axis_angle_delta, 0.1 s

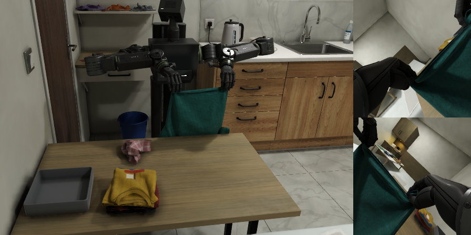R 479 -50 1007, 44 17 -88, 82 32 47, 0, tips 14 43 100, 20 50 105, 3 47 104, -10 43 103, -23 45 92. L 479 172 1007, 45 -11 -88, -86 22 -47, 0, tips 10 -47 99, 20 -44 104, 3 -52 107, -10 -42 102, -23 -44 92. Base. Camera 1795 -294 1489, -89 17 -42, 17 98 2

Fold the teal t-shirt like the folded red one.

right position: 0.2 0.0 -0.1; thumb: 0.3 1.6 -1.0; index: -0.4 -1.8 -0.8; middle: 0.0 -0.6 -0.3; ring: 0.0 0.0 0.0; little: 0.0 0.1 0.0
left position: 0.2 0.0 -0.1; gripper: 0.1; thumb: 0.7 -1.6 -1.1; index: -0.4 1.3 -0.7; middle: 0.1 1.4 -0.6; ring: 0.0 0.0 0.0
base: 0.0 0.0 0.0
